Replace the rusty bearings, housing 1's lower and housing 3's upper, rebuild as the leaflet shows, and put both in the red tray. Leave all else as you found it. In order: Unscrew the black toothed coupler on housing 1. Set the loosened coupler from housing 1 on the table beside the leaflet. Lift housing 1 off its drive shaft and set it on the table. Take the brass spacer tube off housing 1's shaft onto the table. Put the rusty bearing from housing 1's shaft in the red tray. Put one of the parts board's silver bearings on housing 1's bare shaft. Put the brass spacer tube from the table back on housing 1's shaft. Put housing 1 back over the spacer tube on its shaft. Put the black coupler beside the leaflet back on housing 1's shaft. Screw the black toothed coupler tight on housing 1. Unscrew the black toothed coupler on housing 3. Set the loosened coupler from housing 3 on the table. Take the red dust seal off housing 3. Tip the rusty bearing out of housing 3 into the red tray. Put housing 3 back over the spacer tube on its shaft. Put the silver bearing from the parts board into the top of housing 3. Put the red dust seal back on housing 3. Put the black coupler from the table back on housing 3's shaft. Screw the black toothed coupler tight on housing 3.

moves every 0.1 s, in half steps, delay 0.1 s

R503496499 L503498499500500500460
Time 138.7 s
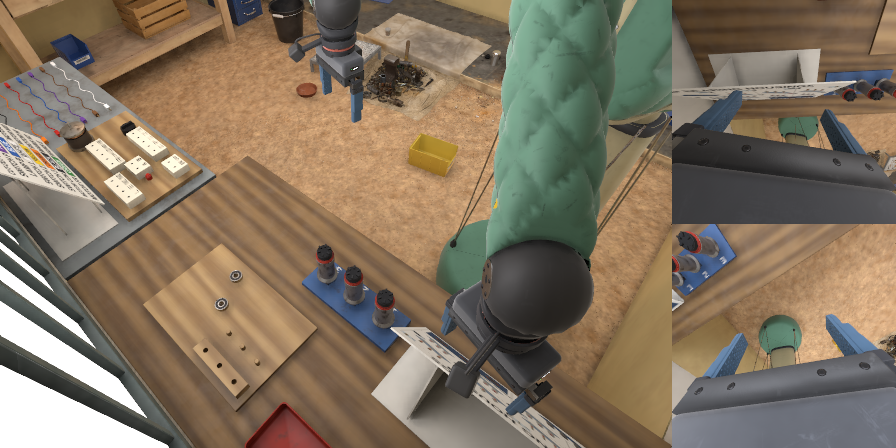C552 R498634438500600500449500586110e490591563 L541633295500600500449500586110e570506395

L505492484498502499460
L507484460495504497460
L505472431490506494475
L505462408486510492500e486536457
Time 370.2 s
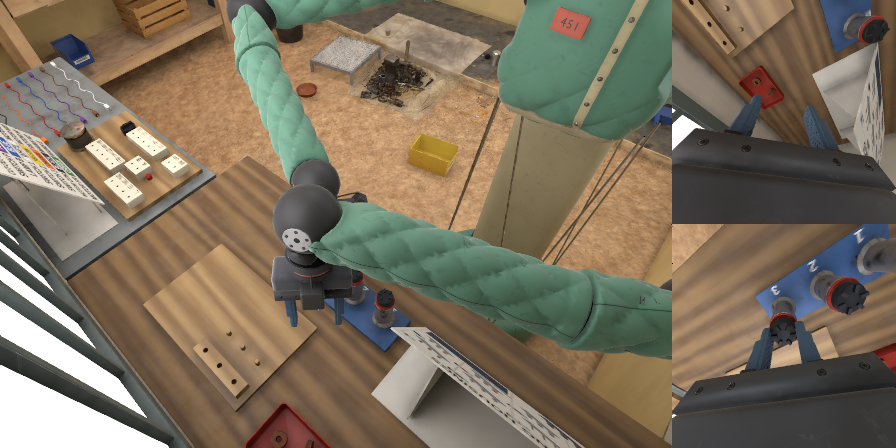C552 R486685376500600499540499408031e452606496 L485651320497598482600504503060e610616303

R504498502502608499500
R504498502502610499500
R504498502500608500500e505522491
R503498500502608499514
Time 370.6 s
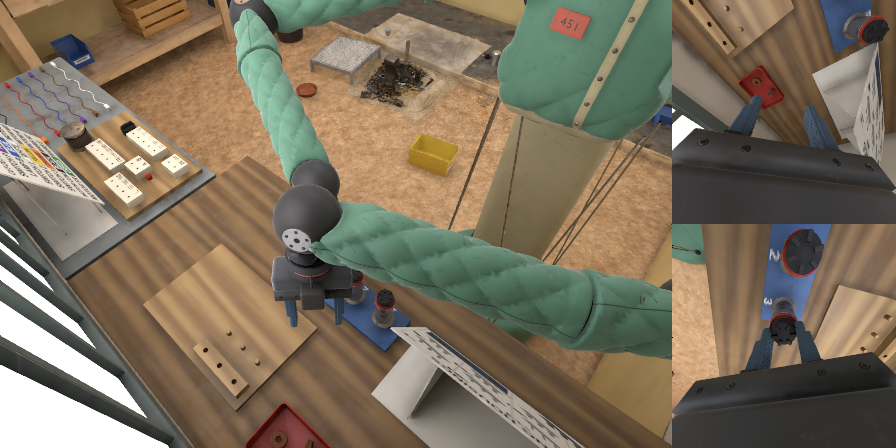C552 R486685376500600499451500413031e453609497 L485651320497598482600504503060e610616303

R503498500502580499509
R503498500500538500500
hold
R503496500
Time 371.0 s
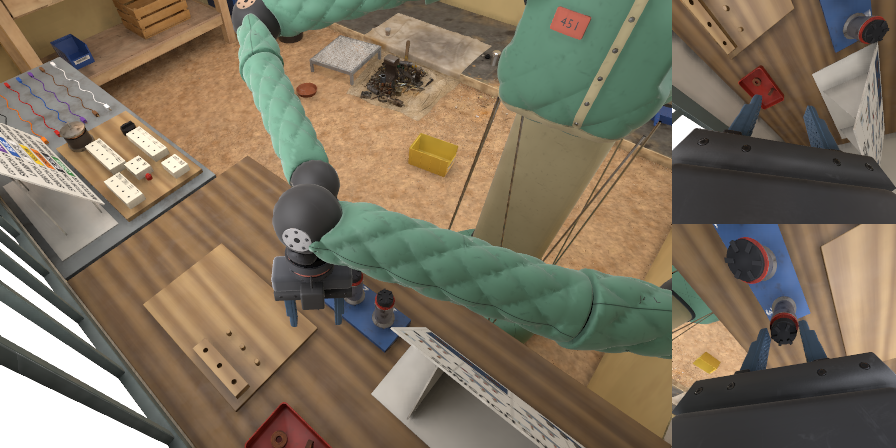C552 R486685376500600500417500445040e453611497 L485651320497598482600504503060e610616303

hold
hold
R503496500500454500500e497490487
R503496500500408500500
R503496500500394500500
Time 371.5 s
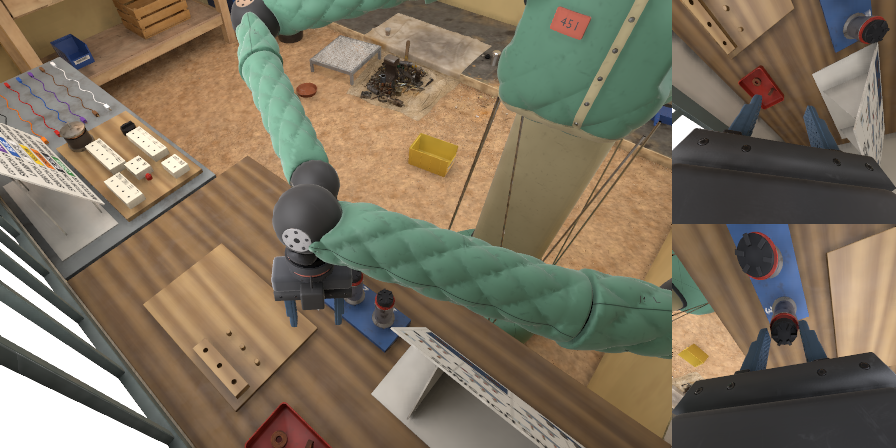C552 R486685376500600500440500420040e452609497 L485651320497598482600504503060e610616303

R504498502500392500500
R503496500498390501500e497486484
R503496500498392501500
R503496500500392500500
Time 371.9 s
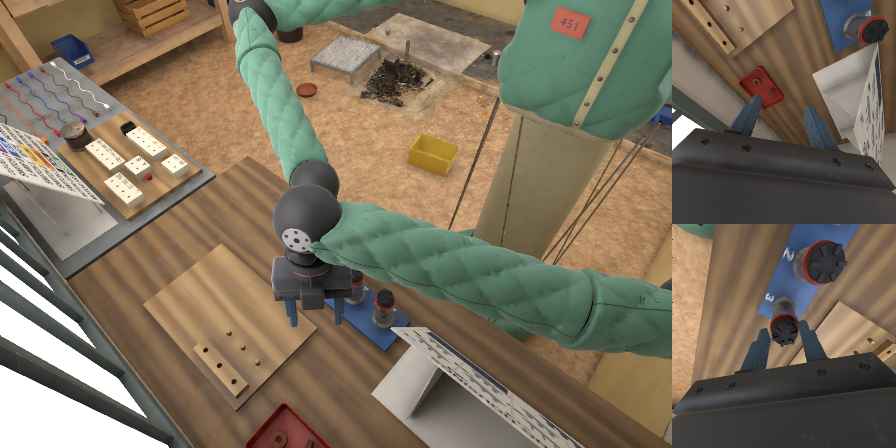C552 R486685376500600499516499401040e452606496 L485651320497598482600504503060e610616303

R504498502501390502500
R503496500498392501500e497486484
R503496500498392501500
R503496500500392500500
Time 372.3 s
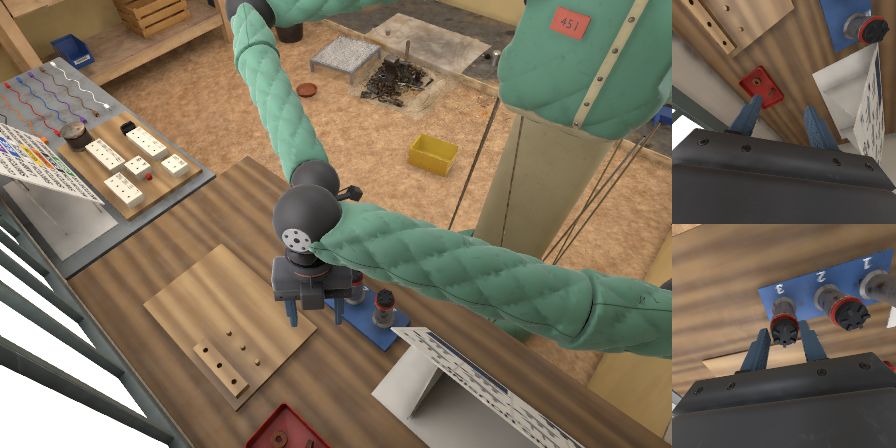C552 R486685376500600500577500436040e451604495 L485651320497598482600504503060e610616303

R503496500500390500500
R503496500500392500500e498492486
R503498500500392500500
R504496499500390500500e497488484
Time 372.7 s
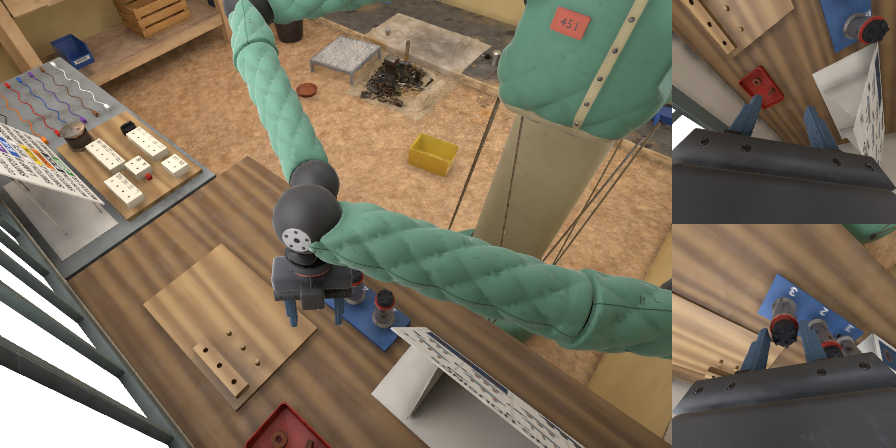C552 R486685376500600500599500513040e451601495 L485651320497598482600504503060e610616303

R504496502498392501500
R503496500498392501500
R503496500500392500500e498490486
R503496500500390500500
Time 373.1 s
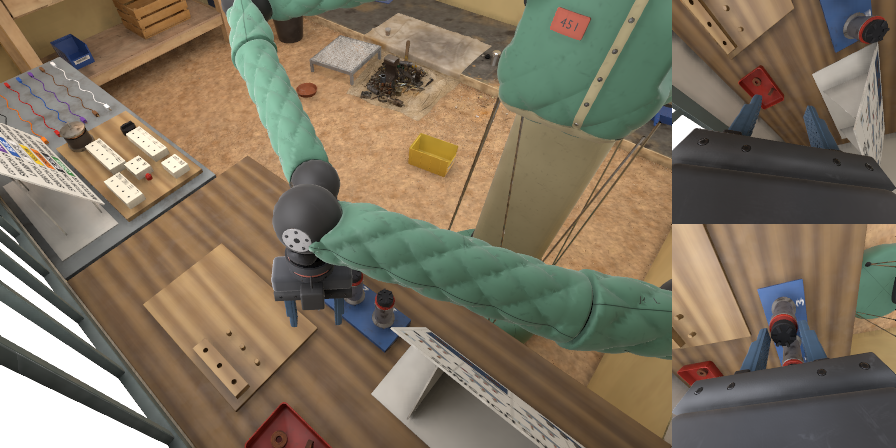C552 R486685376500600500550500587040e450597493 L485651320497598482600504503060e610616303

R503496500500392500500
R503498500500392500500
R503496500498392501500e499488483
R503496500498392501500
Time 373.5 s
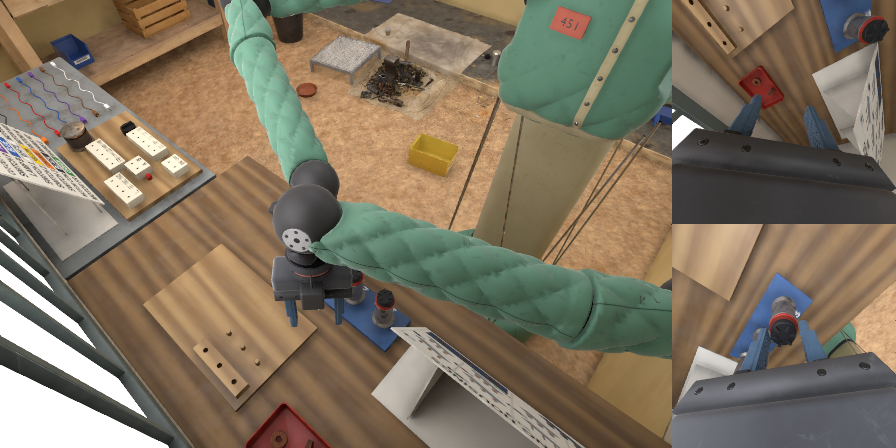C552 R486685376500600499472501596040e450595493 L485651320497598482600504503060e610616303

R503496500501392502460
R504498502501426502500
R504498502500472500500
hold
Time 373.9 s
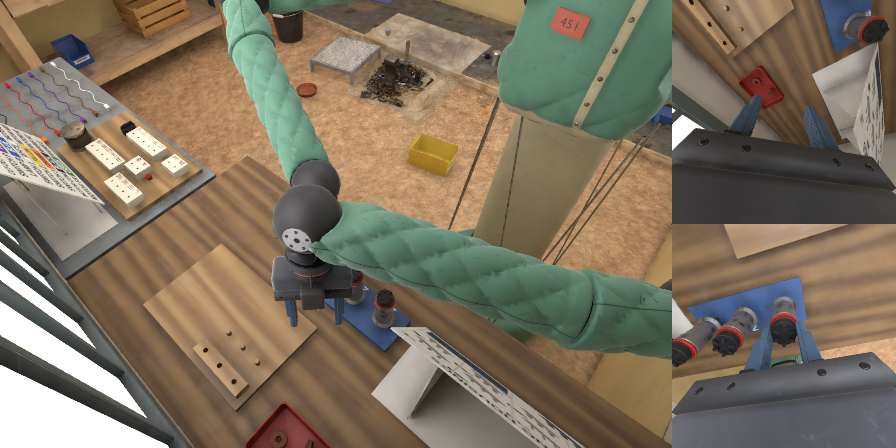C552 R486685376500600500427500568032e450593492 L485651320497598482600504503060e610616303

R503498500500504500500
R503498500500538500500
R503498500500580500500e501510492
R503498500500602500500
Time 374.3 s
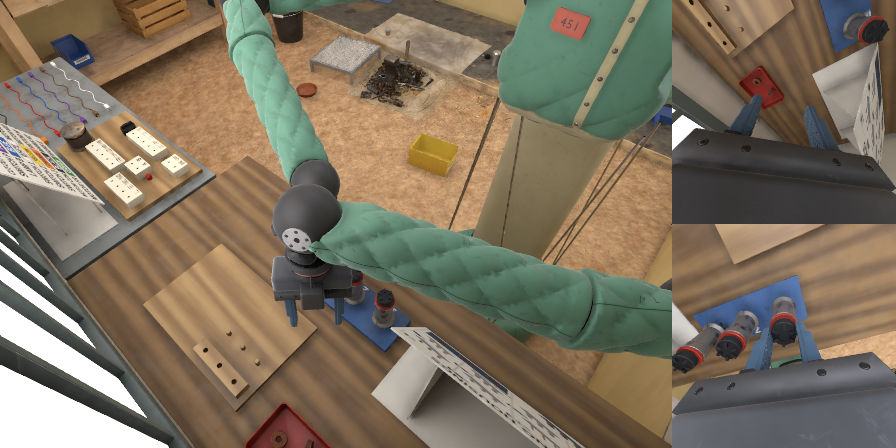C552 R486685376500600500450500586032e450594492 L485651320497598482600504503060e610616303

R503498500500608500500
R503498500500610500500e502518490
R503498500500610500500
R503498500500608500500
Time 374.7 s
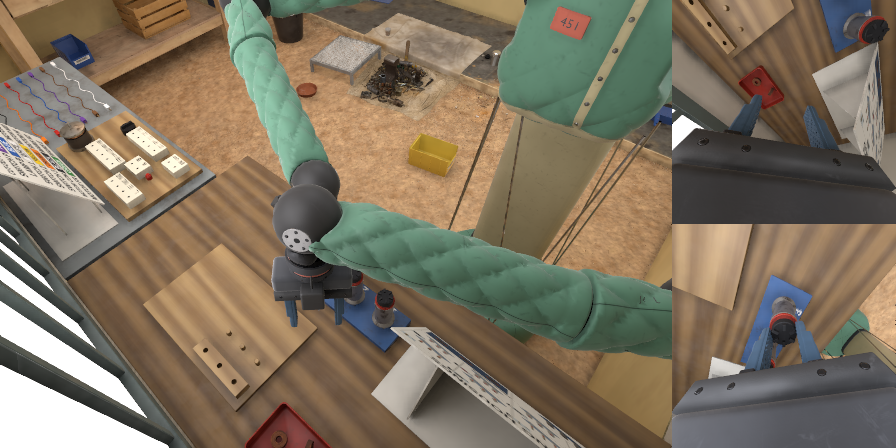C552 R486685376500600500518500598032e450596493 L485651320497598482600504503060e610616303

R503498500500610500500e502518493
R504498502500606500500
R504498502500606500500
R503498500500610500500e502516493
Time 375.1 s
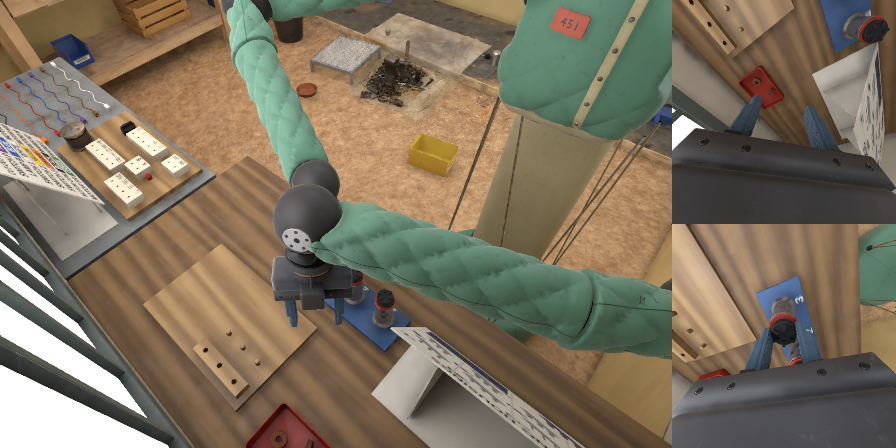C552 R486685376500600500584500554032e451599494 L485651320497598482600504503060e610616303

R503498500500608500500
R503498500500610500500
R503498500500610500500e502516493
R503498500500608500500
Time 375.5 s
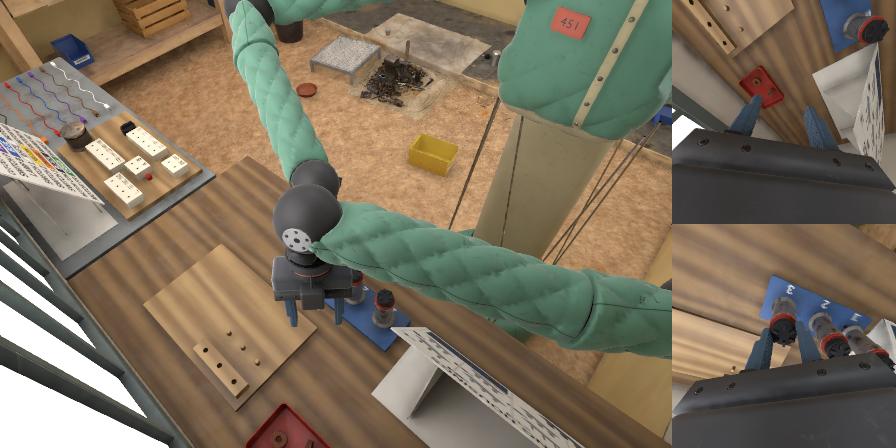C552 R486685376501600499594499466032e451602495 L485651320497598482600504503060e610616303

R503498500501610502500
R504498502501608502500
R503498500500608500500e504518492
R503498500500608500500
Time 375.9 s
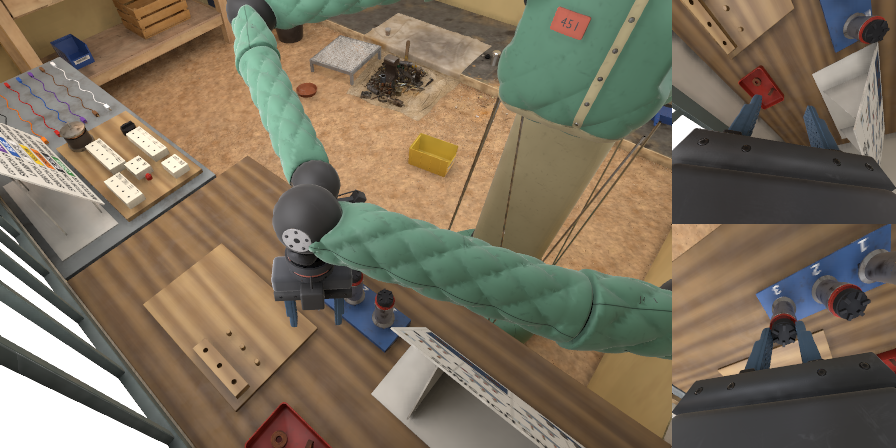C552 R486685376500600499539499408032e452605496 L485651320497598482600504503060e610616303

R503498500502608499500
R504498502500606500500e504518492
R504498502500610500500
R503498500502608499500
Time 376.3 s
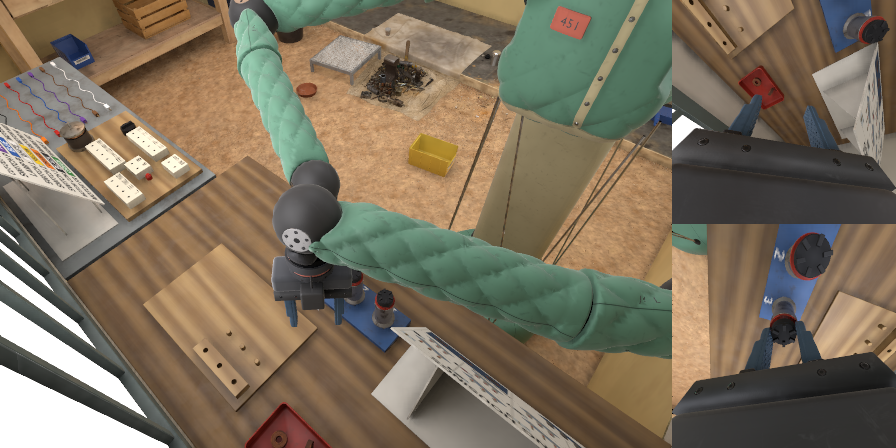C552 R486685376500600499460499408032e452608497 L485651320497598482600504503060e610616303

R503498500502606499514e504520492
R503498500500580500508
R504498502500536500500
hold
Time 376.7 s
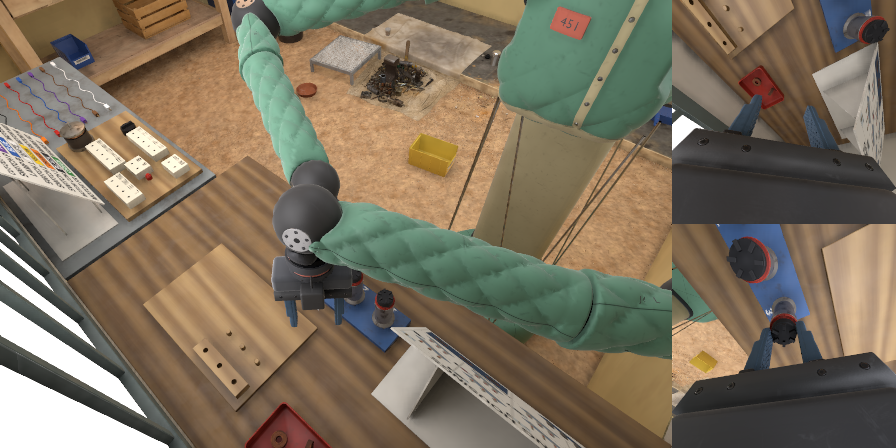C552 R486686376500600499417500444040e453611497 L485651320497598482600504503060e610616303

hold
hold
R503496500501454502500
R503496500501410502500e496486485
R503496500500392500500
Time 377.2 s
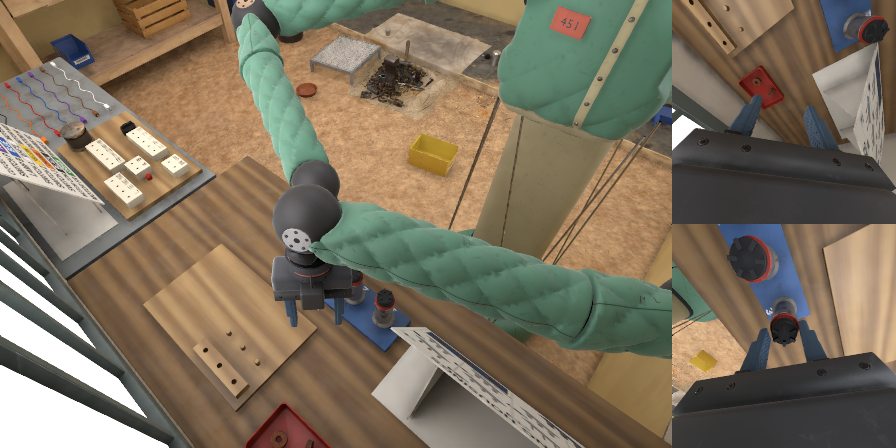C552 R486686376500600500432500426040e452609496 L485651320497598482600504503060e610616303

R503496500500392500500
R503498500500392500500
R503496500500392500500e497488487
R503496500498390501500
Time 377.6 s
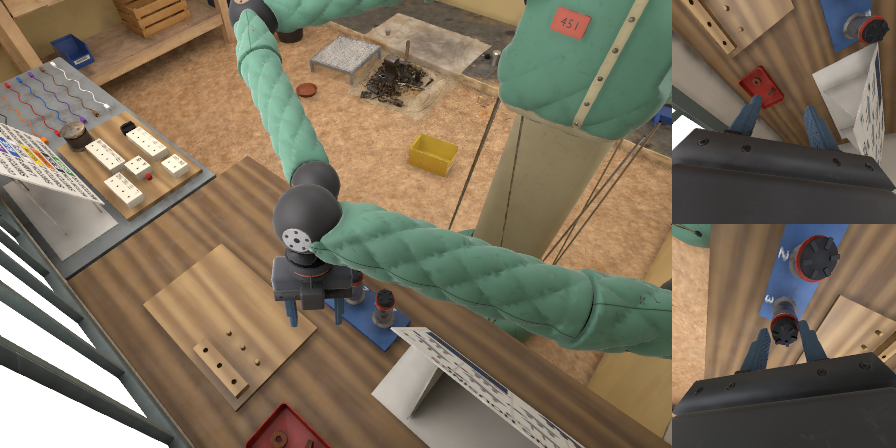C552 R486686376500600500506500400040e452606496 L485651320497598482600504503060e610616303

R503496500498390501500
R503496500500392500500e497490487
R503496500500392500500
R503498500500390500500
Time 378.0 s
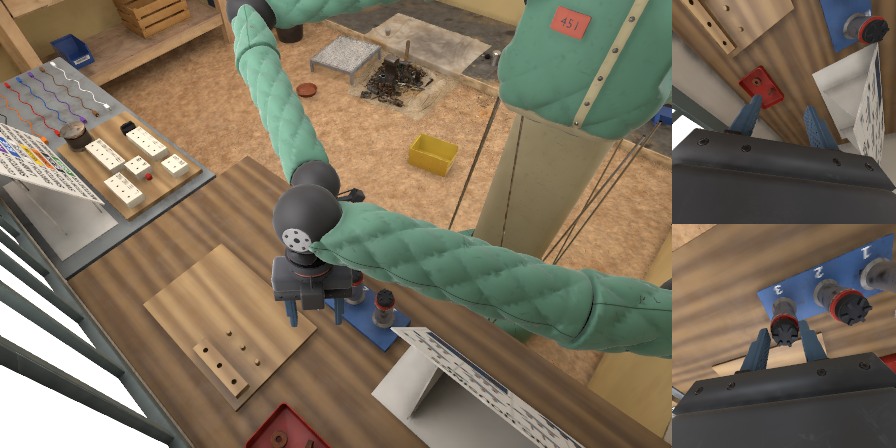C552 R486685376500600500570500429040e451604495 L485651320497598482600504503060e610616303

R503496500500392500500e498492486
R503496500500392500500
R503496500498392501500e498490486
R503496500498392501500
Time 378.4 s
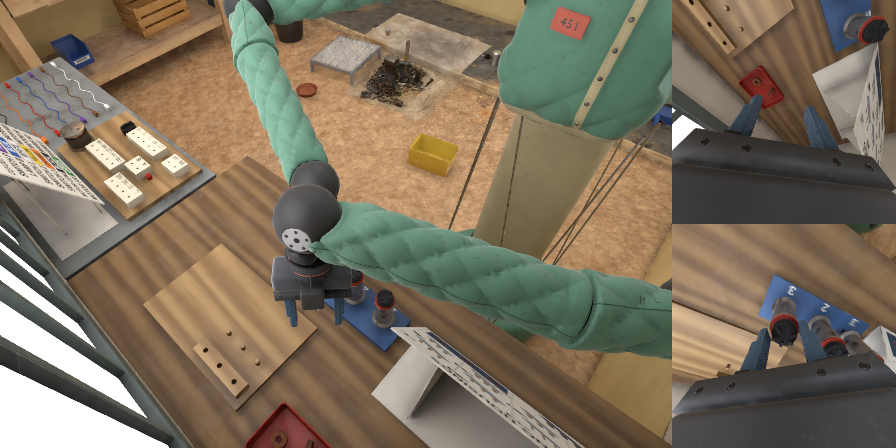C552 R486686376500600500600500503040e451601494 L485651320497598482600504503060e610616303

R503496500500390500500
R504498502500392500500e499490483
R503498500500392500500
R503496500500392500500
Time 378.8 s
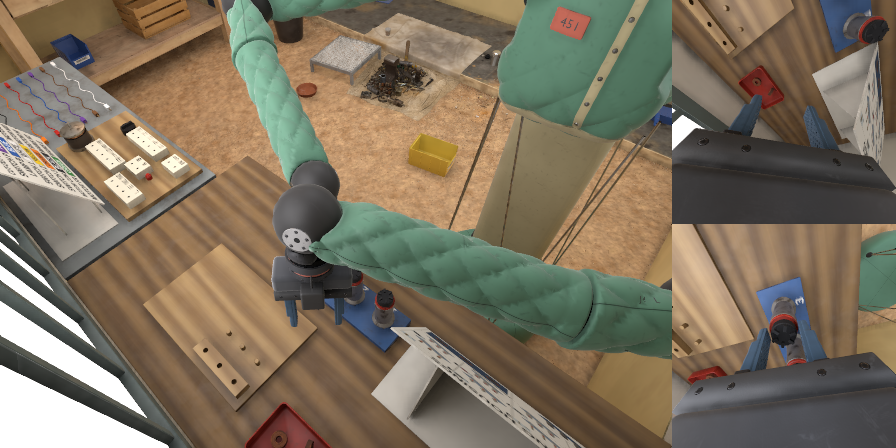C552 R486686376500600500558500581040e450597493 L485651320497598482600504503060e610616303

R504496502500392500500
R503496500498394501500e499486483
R503496500498394501500
R503496500501394502500
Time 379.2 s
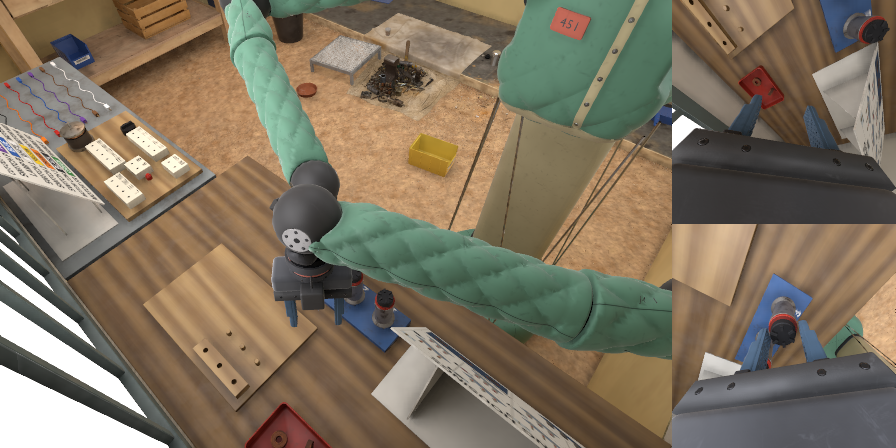C552 R486686376500600499491501600040e450595493 L485651320497598482600504503060e610616303

R503496500501392502460
R503496500500428500500
hold
R503498500500496500500
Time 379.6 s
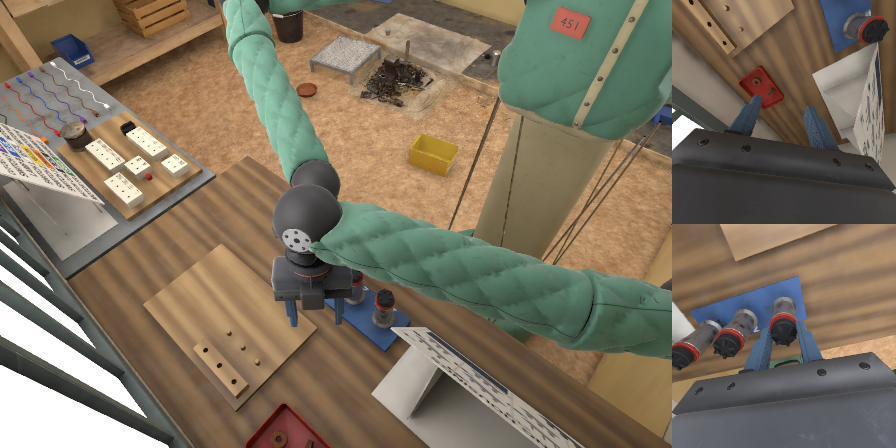C552 R486685376500600500427500569033e450593492 L485651320497598482600504503060e610616303

R503498500500502500500
R503498500500536500500
R504498502500580500500e501510492
R504498502500602500500
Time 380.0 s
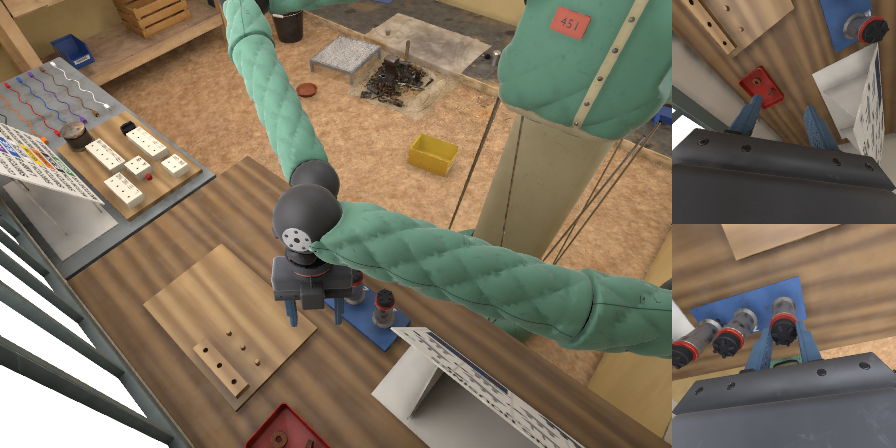C552 R486685376500600500435500576033e450594492 L485651320497598482600504503060e610616303

R503498500500610500500
R503498500500608500500e502518493
R503498500500610500500
R503498500500610500500
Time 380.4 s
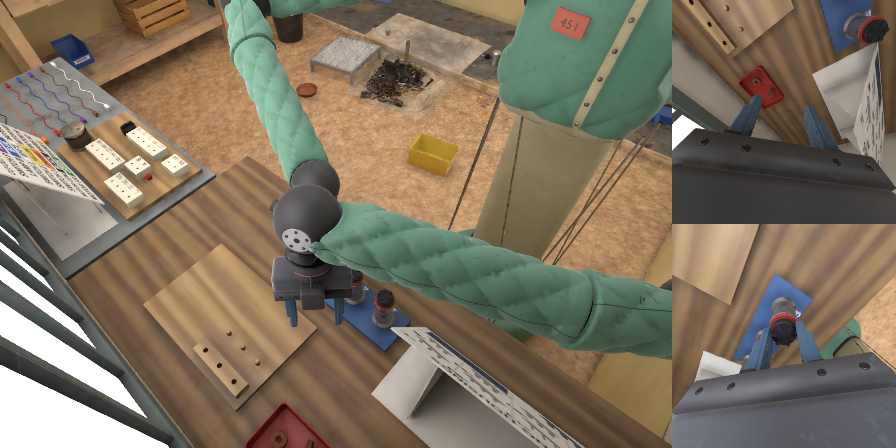C552 R486685376500600500518500598033e450597493 L485651320497598482600504503060e610616303

R503498500500610500500e502518493
R503498500500606500500
R503498500500610500500e502516493
R503498500500610500500
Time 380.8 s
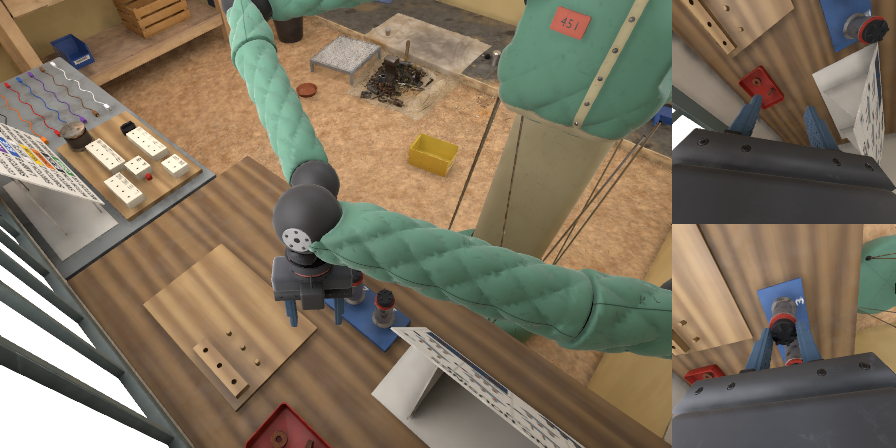C552 R486685376501600500584500554033e451599494 L485651320497598482600504503060e610616303

R503498500500608500500
R503498500501608502500e502518493
R503498500501608502500
R503498500501608502500e502518493
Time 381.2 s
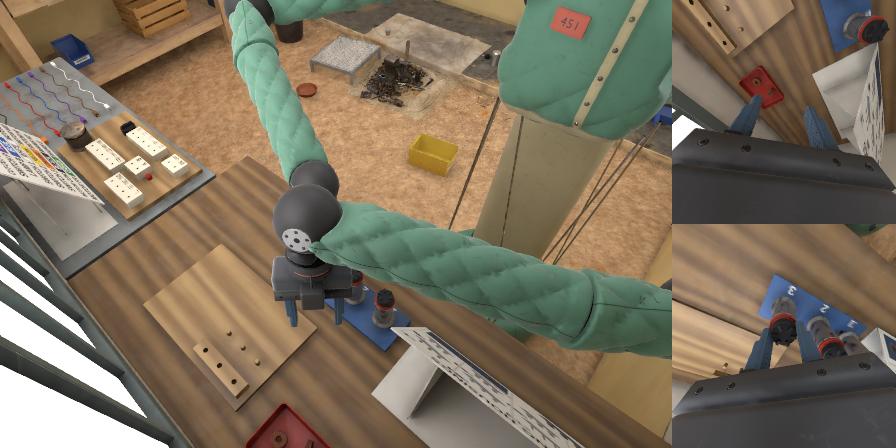C552 R486686376501600500597499476033e451602495 L485651320497598482600504503060e610616303

R504498502500610500500
R503498500500610500500e502516493
R503498500501606502500
R503498500501606502500
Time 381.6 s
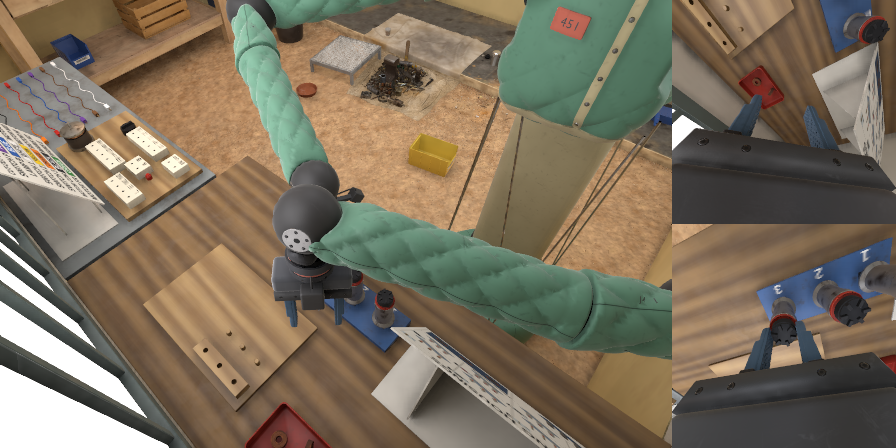C552 R486686376501600499548499412033e452605496 L485651320497598482600504503060e610616303

R503498500500608500500e504518492
R504498502500608500500
R504498502500608500500
R503498500502608499500e504518492
